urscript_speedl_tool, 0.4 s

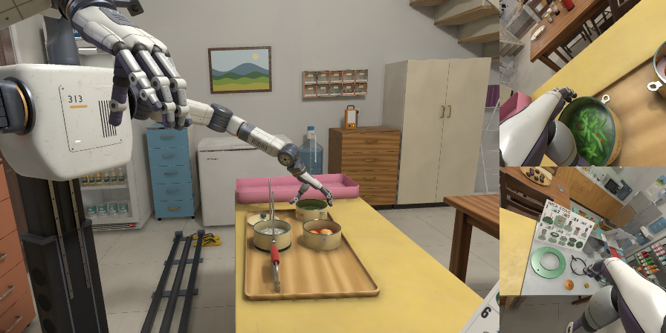R -137 27 418, 0 100 0, 90 0 -44, 96, tips 15 -12 123, 21 106 124, 4 106 125, -13 107 122, -28 104 102. L 226 442 1180, -11 99 -1, -99 -11 -5, 96, tips 15 32 111, 21 -125 111, 4 -126 112, -13 -126 109, -30 -121 89. Base. Camera 503, -1 23 97, 100 4 0

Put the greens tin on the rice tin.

speedl(in_tool([0.000, 0.000, 0.000, 0.00, 0.00, 0.00]), a=5) # right
rq_move(0) # right
set_thumb([0.000, 0.000, 0.000]) # right
set_index([0.000, 0.000, 0.000]) # right
set_middle([0.000, 0.000, 0.000]) # right
set_ring([0.000, 0.000, 0.000]) # right
set_little([0.000, 0.000, 0.000]) # right
speedl(in_tool([0.000, -0.001, 0.019, 0.00, 0.00, 0.00]), a=5) # left
rq_move(0) # left
set_thumb([0.000, -0.007, 0.005]) # left
set_index([0.000, 0.016, 0.014]) # left
set_middle([0.000, 0.021, 0.016]) # left
set_ring([0.000, 0.019, 0.015]) # left
set_little([0.004, 0.011, 0.012]) # left
set_base([0.000, 0.000, 0.000])
